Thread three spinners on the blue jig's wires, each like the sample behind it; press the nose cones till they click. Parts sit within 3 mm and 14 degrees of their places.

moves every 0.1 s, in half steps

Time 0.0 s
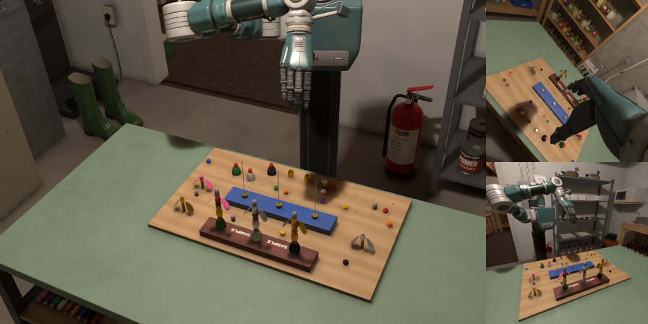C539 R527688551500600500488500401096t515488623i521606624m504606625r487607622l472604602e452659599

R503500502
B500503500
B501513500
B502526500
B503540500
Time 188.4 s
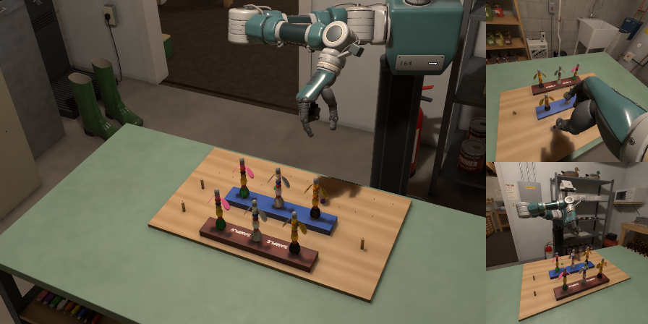C539 R536706535517589458408500461028t515517625i515577626m506544574r490540566l479539560e493676623

hold
hold
hold
hold
hold
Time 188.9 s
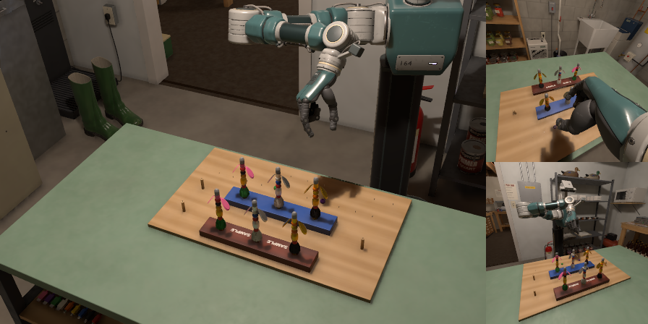C539 R536706535517589458408500461028t515517625i515577626m506544574r490540566l479539560e493676623

hold
hold
hold
hold
hold
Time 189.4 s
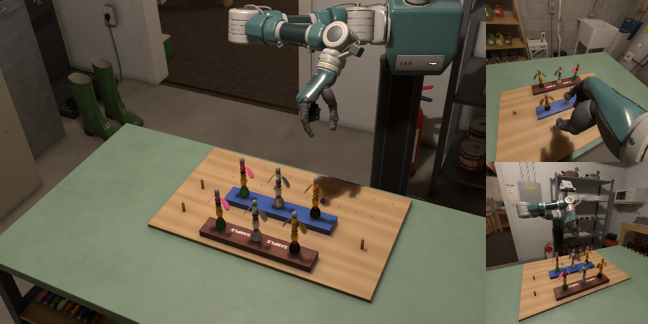C539 R536706535517589458408500461028t515517625i515577626m506544574r490540566l479539560e493676623

done
